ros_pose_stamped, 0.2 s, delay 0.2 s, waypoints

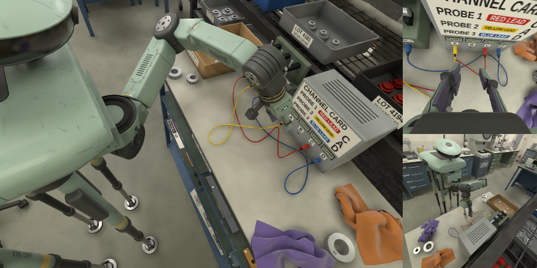R 666 -202 143, 48 -20 -85, -13 -98 16, 40. Base. Camera 223 -391 651, 33 44 -84, 85 -52 6
pose: {position: {x: 0.6664, y: -0.2019, z: 0.1434}, orientation: {x: 0.962, y: -0.045, z: 0.254, w: 0.093}}
gripper: {position: 0.0404}
base: {forward: 0.0000, left: 0.0000, turn_left: 0.000}

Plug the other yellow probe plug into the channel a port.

pose: {position: {x: 0.5892, y: -0.2319, z: 0.1814}, orientation: {x: 0.906, y: -0.052, z: 0.367, w: 0.202}}
gripper: {position: 0.0599}
base: {forward: -0.0005, left: 0.0004, turn_left: 0.000}
